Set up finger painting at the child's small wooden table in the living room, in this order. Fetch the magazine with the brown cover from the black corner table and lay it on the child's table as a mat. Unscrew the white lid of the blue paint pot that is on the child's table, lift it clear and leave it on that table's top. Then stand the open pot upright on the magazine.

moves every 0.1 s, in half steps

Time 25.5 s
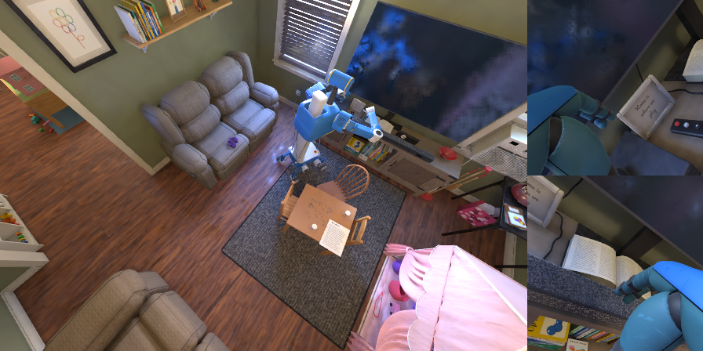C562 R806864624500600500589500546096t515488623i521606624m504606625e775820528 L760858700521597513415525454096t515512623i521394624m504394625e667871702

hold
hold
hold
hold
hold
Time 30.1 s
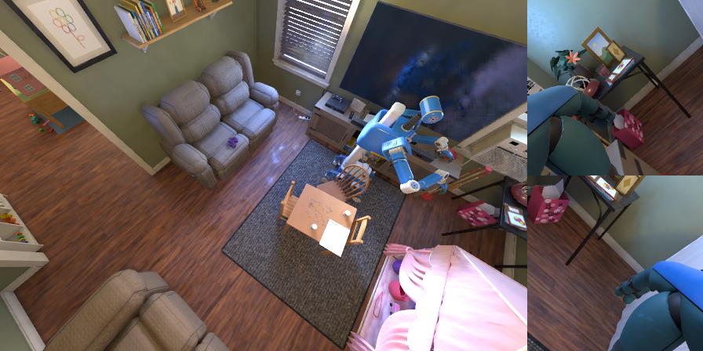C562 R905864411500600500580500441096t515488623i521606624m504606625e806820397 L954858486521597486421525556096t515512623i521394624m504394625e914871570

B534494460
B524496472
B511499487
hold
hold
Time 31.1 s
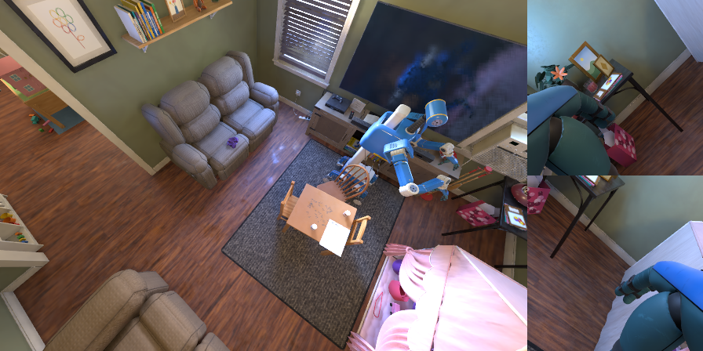C562 R902864396500600500575500434096t515488623i521606624m504606625e801820390 L957858467520597485426525563096t515512623i521394624m504394625e924871554

hold
B502500496
B507501487
B514502476
B520503465
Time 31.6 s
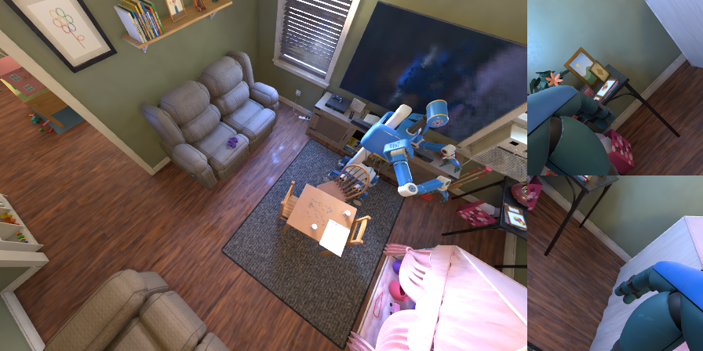C562 R898864391500600500572500430096t515488623i521606624m504606625e799820390 L956857459519597483429525566096t515512623i521394624m504394625e927871549

B526503455
B530504446
B535504438
B539504430
B543504425
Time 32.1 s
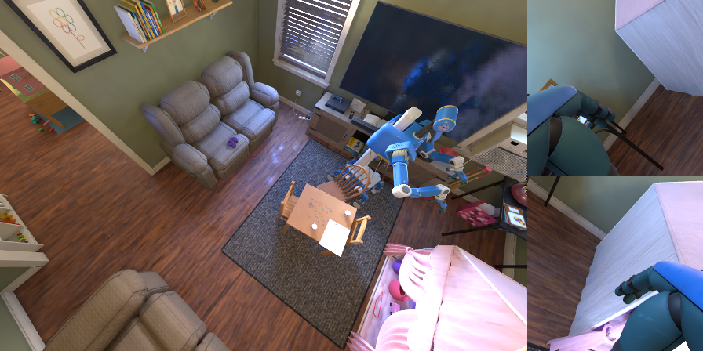C562 R881864366500600500555500417096t515488623i521606624m504606625e785820387 L953858420515597480445525580096t515512623i521394624m504394625e943871517

B545504420
B546504418
B546504418
B547504417
B546504418
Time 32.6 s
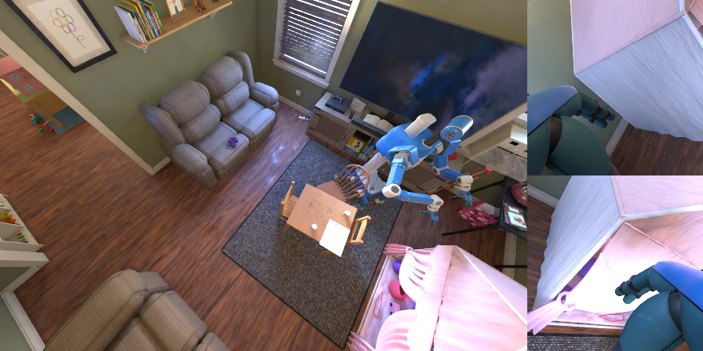C562 R850864340500600500528500404096t515488623i521606624m504606625e764820388 L935858370508597476471525592096t515512623i521394624m504394625e953871467

B544504422
B541504428
B537503435
B532503442
B527503451
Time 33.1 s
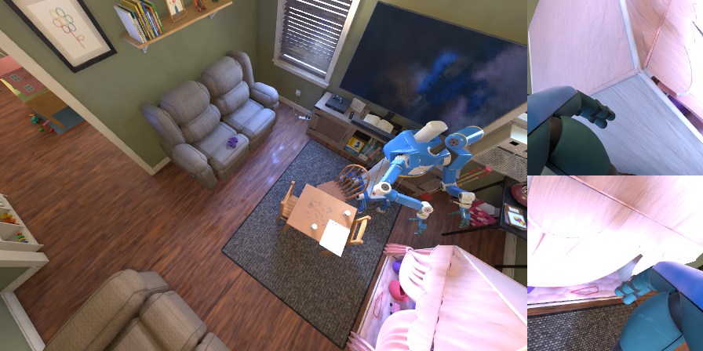C562 R822864326500600500507500400096t515488623i521606624m504606625e747820393 L911858337503597475492525597096t515512623i521394624m504394625e950871422

B522503460
B516502471
B510501482
B504501494
B501503507
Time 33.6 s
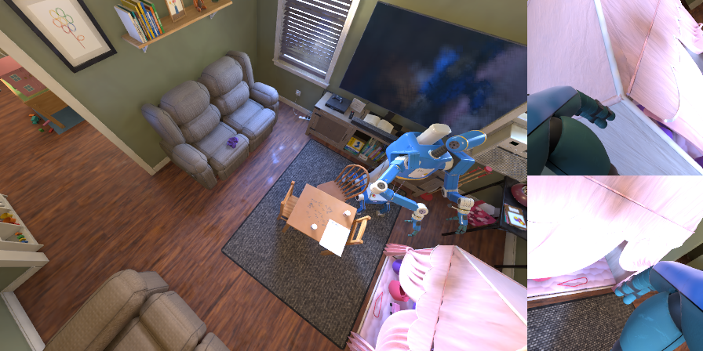C562 R810864322500600500497500400096t515488623i521606624m504606625e741820396 L899858325501597475501525597096t515512623i521394624m504394625e946871406

B500508521
B502514536
B503520549
B503524559
B503527568
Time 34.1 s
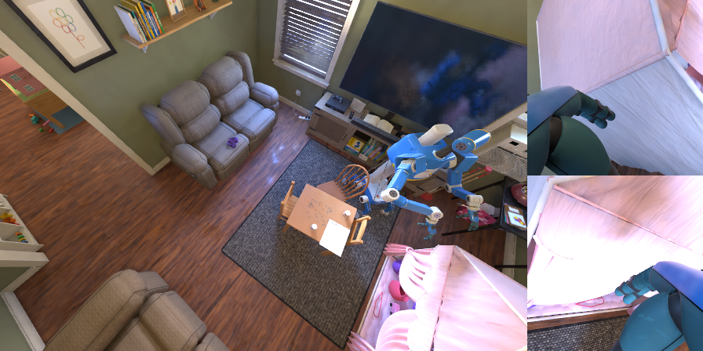C562 R843865316500600500513500401096t515488623i521606624m504606625e760820380 L931858333505597476486525596096t515512623i521394624m504394625e961871418

B503529574
B503530577
B503530578
B503528575
B503526569
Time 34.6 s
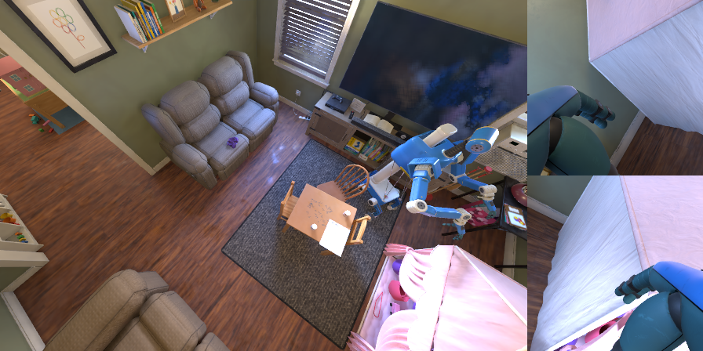C562 R895864316500600500537500407096t515488623i521606624m504606625e803820356 L976858354510597477463525589096t515512623i521394624m504394625e986871447

B503524561
B502520550
B502515538
B501509524
B502504511
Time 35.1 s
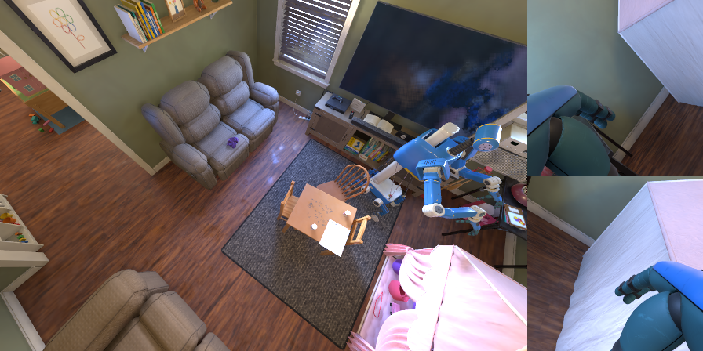C562 R930864324499600500552500415096t515488623i521606624m504606625e831820347 L999858375514597479448525582096t515512623i521394624m504394625e997871467

B506500508
B516499513
B527500522
B538501532
B547501540
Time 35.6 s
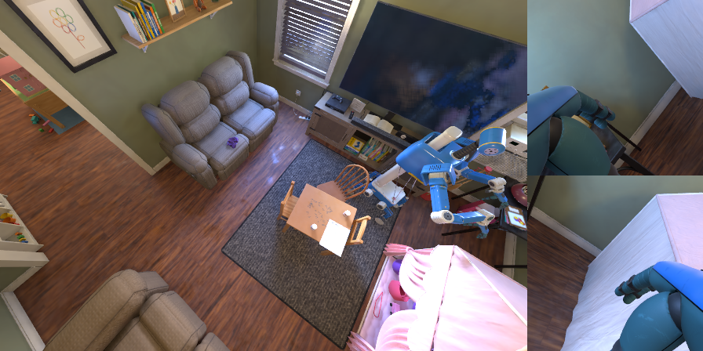C562 R947864316500600500559500419096t515488623i521606624m504606625e845820335 L999858373516597481442525578096t515512623i521394624m504394625e999871466

B556501547
B563502553
B567502557
B569502560
B570502561
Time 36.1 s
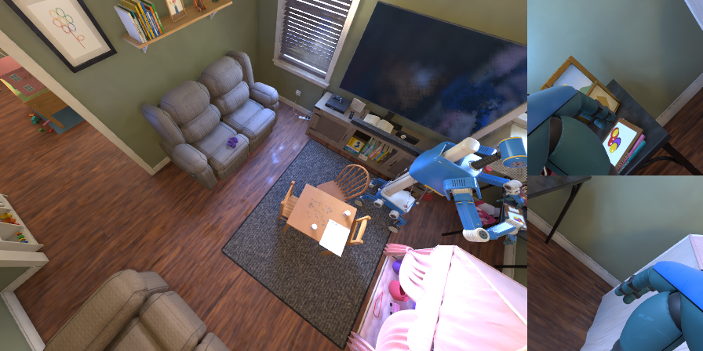C562 R998865303499600500574501432096t515488623i521606624m504606625e890820303 L999859373519597484427524564096t515512623i521394624m504394625e999871461

B570503561
B566502555
B563502554
B555501548
B548501543
